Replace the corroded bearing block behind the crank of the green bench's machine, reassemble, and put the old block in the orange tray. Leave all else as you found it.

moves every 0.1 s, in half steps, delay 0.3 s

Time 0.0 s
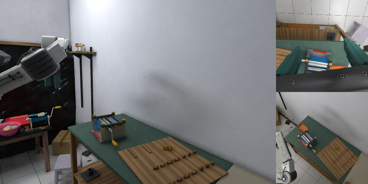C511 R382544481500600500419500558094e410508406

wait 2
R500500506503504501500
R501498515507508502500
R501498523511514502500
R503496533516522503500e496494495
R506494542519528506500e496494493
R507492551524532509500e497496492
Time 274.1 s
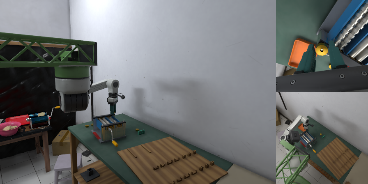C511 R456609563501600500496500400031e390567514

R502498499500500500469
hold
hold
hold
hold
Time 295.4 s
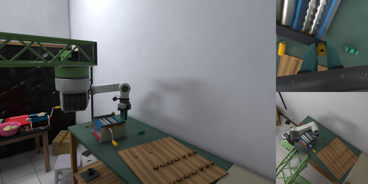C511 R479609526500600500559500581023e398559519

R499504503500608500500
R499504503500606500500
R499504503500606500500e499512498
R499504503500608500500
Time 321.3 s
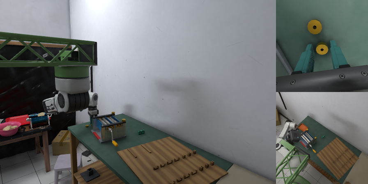C511 R414639570500600500447500585038e371577499

hold
hold
hold
hold
hold
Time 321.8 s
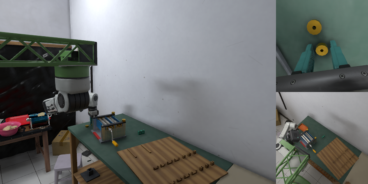C511 R414639570500600500447500585031e371577499

hold
hold
R500482500
R501460497500498500500
R503436490500490500500e489466506
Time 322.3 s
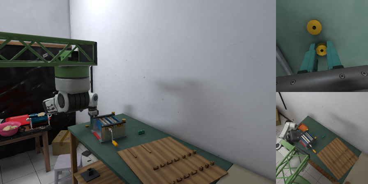C511 R414639570500600500447500585023e371577499

R509418482498480501500
R516406471500468500500
R519404462500460500500
R522406454498452501500e484462497
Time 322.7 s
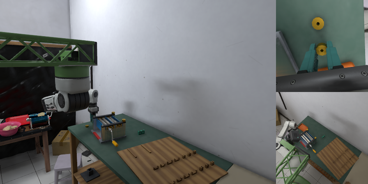C511 R415627568500600500441500581023e369571499

R527412448498444501500e480442496
R533436436498430501500e480458492
R539462423499416498500e485492486
R543482417499408498500e488516485
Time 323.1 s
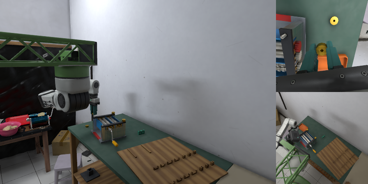C511 R419607558500600500417500556023e365562498

R543494415497406499500e497522491
R543500415497408499500e499528492
R542500420499410498500e499502496
R540500421500412500500e494472500
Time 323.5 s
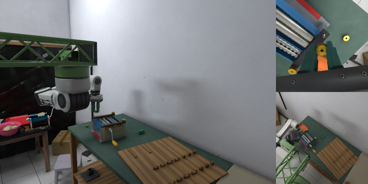C511 R428602542500600500400500494023e363563495

R540502421498410501500e495464504
R542500418497410499500e503476508
R544500419499410498500e505464513
R542502420499412498500e515472518
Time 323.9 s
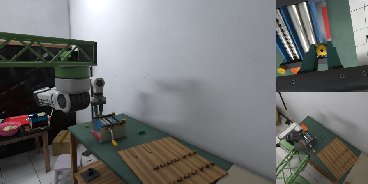C511 R437602525499600501425500434023e362560495

R534506433497428499500e517494518
R524514454497448499500
R513514476499470498500
R506506492
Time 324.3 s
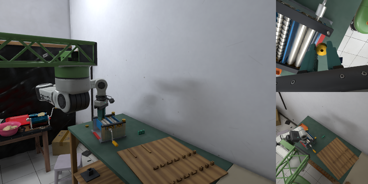C511 R445602508500600501476501403023e364555498

R499502498500498500500
R500500500
hold
R500506500
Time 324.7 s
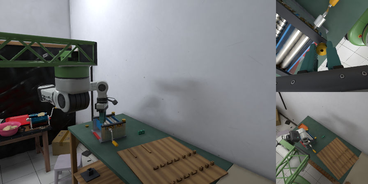C511 R447604505500600500489500401023e365557499

R500516500
R500522500499500503500
R500520500
R500514500
hold
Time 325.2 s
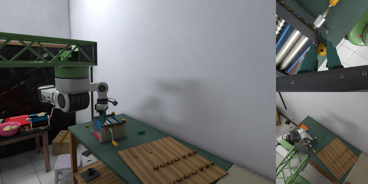C511 R447607505500600500489500401023e365559499

hold
R500502500501544497500
R500502500499588498500e495490498
R500502500500606500500
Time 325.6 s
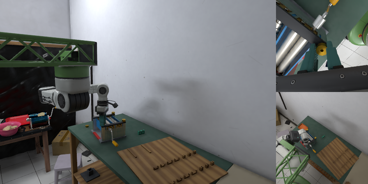C511 R447609505499600500489500401023e366560499

R500502500500608500500
R500502500500608500500e496486499
R500502500500608500500
R500502500500608500500
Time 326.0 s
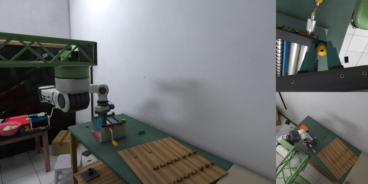C511 R447609505499600500435500424023e365558499

R500502500500608500500e500492500
R500502500500608500500
R500502500500608500500e500490500
R500502500500608500500
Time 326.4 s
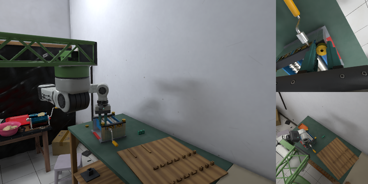C511 R447609505500600501400500493023e365555499

R500502500500608500500e500490500
R500502500500608500500
R500502500500608500500
R500502500500608500500e500492500
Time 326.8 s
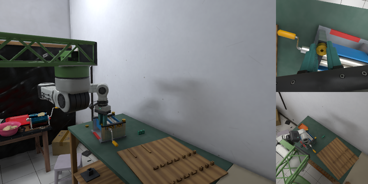C511 R447609505500600501424500565023e365553499

R500502500500608500500
R500502500500608500500
R500502500500608500500e496490499
R500502500500608500500
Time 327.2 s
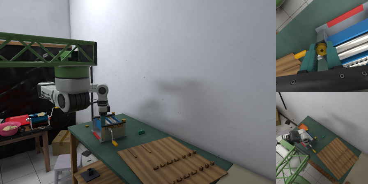C511 R447609505500600500493500600023e365552499

R500502500500608500500e497512499
R500502500500608500500
R500504500500606500500
R500504500500608500500
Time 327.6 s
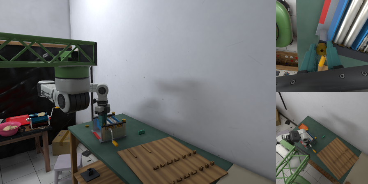C511 R447609505500600500566500576023e364551499

R500504500500608500500e498488501
R500504500500608500500e500504500
R500504500500608500500
R500504500500608500500
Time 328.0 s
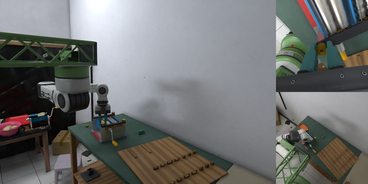C511 R447609505500600500600500507023e365551499

R500504500500600500510
R500504500500564500508
hold
hold
